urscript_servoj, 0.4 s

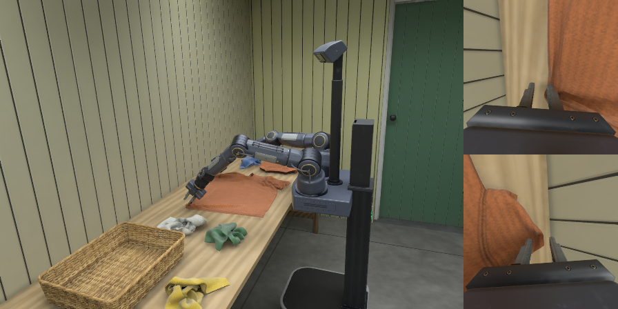R joints 15 88 26 27 -66 15 -71, 858 -260 852, 81 0 -59, 59 0 81, 36. L joints 7 73 7 58 -73 17 -39, 762 203 835, 64 0 -77, -77 -1 -64, 26. Torso joints 570. Base. Camera -236 1719 1612, 40 -87 -28, -91 -41 -5
servoj([0.2622, 1.5381, 0.4471, 0.4688, -1.1545, 0.2600, -1.2326]) # right
rq_move(173) # right
servoj([0.1245, 1.2732, 0.1135, 1.0172, -1.2752, 0.3009, -0.6794]) # left
rq_move(196) # left
set_torso([0.570])
set_base([0.000, 0.000, 0.0000])

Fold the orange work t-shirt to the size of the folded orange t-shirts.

servoj([0.2598, 1.5292, 0.4398, 0.4795, -1.1564, 0.2647, -1.2214]) # right
servoj([0.1225, 1.2689, 0.1104, 1.0236, -1.2769, 0.2993, -0.6742]) # left
rq_move(172) # left
set_base([0.000, 0.000, 0.0006])
